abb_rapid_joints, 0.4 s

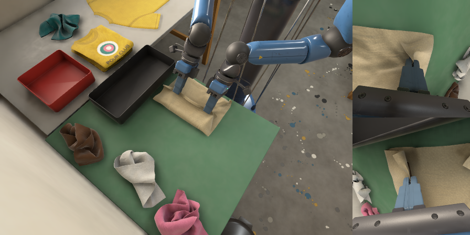R joints -29 -24 114 -17 -62 -57, 376 -120 839, 54 0 -84, -84 0 -54, 2. L joints -47 -15 108 -25 -70 -39, 376 26 840, 54 0 -84, 84 0 54, 2. Torso joints 748. Base. Camera 763 158 1503, -38 -28 -88, -60 80 1
T_ROB_R: MoveAbsJ [-28.6,-24.4,114.2,-17.1,-61.8,-57.2], vmax, fine, tool0;
T_ROB_R: g_MoveTo 2.1;
T_ROB_L: MoveAbsJ [-47.1,-15.3,107.6,-24.8,-70.3,-39.2], vmax, fine, tool0;
T_ROB_L: g_MoveTo 2.1;
Set_torso [747.8];
Set_base [0.0,0.0,0.0];

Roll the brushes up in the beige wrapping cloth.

T_ROB_R: MoveAbsJ [-29.6,-25.2,110.9,-19.6,-56.5,-53.8], vmax, fine, tool0;
T_ROB_R: g_MoveTo 4.1;
T_ROB_L: MoveAbsJ [-48.6,-15.8,104.2,-27.7,-66.3,-35.2], vmax, fine, tool0;
T_ROB_L: g_MoveTo 4.0;
Set_base [0.2,0.0,0.0];
